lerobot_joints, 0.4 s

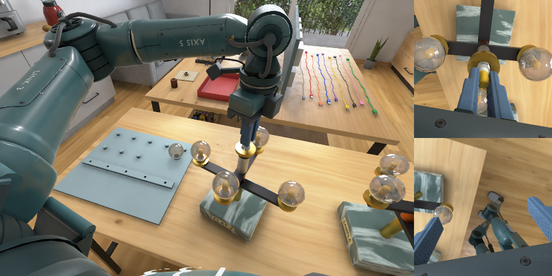R joints 163 85 -136 109 -75 114 -104, 330 -441 370, -1 -1 -100, -78 -62 1, 110. L joints 98 34 -86 104 -81 97 148, 431 112 286, -1 0 -100, 98 -21 -1, 12. Torso joints 443. Base. Head 28 42. Camera 103 39 578, 66 35 -67, 47 -88 0
{"right_j1.pos": 163.4, "right_j2.pos": 84.6, "right_j3.pos": -136.4, "right_j4.pos": 109.0, "right_j5.pos": -75.4, "right_j6.pos": 114.1, "right_j7.pos": -103.6, "right_grip.pos": 100, "left_j1.pos": 98.1, "left_j2.pos": 34.2, "left_j3.pos": -86.0, "left_j4.pos": 104.1, "left_j5.pos": -81.1, "left_j6.pos": 96.6, "left_j7.pos": 148.5, "left_grip.pos": 11, "t1.pos": 443.0, "forward.pos": 0.0, "left.pos": 0.0, "turn_left.pos": 0.0, "pan.pos": 27.9, "tilt.pos": 42.1}

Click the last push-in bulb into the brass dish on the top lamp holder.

{"right_j1.pos": 163.1, "right_j2.pos": 84.3, "right_j3.pos": -136.6, "right_j4.pos": 108.7, "right_j5.pos": -75.4, "right_j6.pos": 113.9, "right_j7.pos": -103.7, "right_grip.pos": 100, "left_j1.pos": 96.9, "left_j2.pos": 34.3, "left_j3.pos": -86.7, "left_j4.pos": 104.4, "left_j5.pos": -82.2, "left_j6.pos": 95.5, "left_j7.pos": 148.5, "left_grip.pos": 0, "t1.pos": 443.0, "forward.pos": 0.2, "left.pos": 0.2, "turn_left.pos": 0.0, "pan.pos": 27.9, "tilt.pos": 42.1}
